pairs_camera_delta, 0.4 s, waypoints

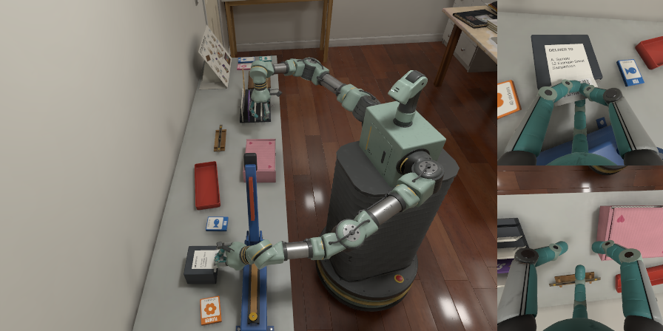R 70 -255 1704, 9 78 62, -56 56 -61, 43, tips 0 -30 147, 25 15 147, -26 15 146. L -104 335 1230, -64 24 73, -14 -97 20, 1, tips 0 5 146, 9 -2 146, -9 -6 146. Base. Camera 1175, -7 -72 -69

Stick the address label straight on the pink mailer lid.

R: position x=-29 y=+40 z=-24 rotation rx=+1.4 ry=-0.3 rz=+0.2 grip=+1 thumb thumb_x=+0 thumb_y=+0 thumb_z=+0 index index_x=+0 index_y=+0 index_z=+0 middle middle_x=+0 middle_y=+0 middle_z=+1 | L: position x=-4 y=-18 z=-18 rotation rx=+0.0 ry=+0.2 rz=-0.2 grip=-1 thumb thumb_x=+0 thumb_y=-9 thumb_z=-5 index index_x=-14 index_y=+5 index_z=-8 middle middle_x=+12 middle_y=+7 middle_z=-8 | base forward=+0 left=+0 turn_left=+0.0
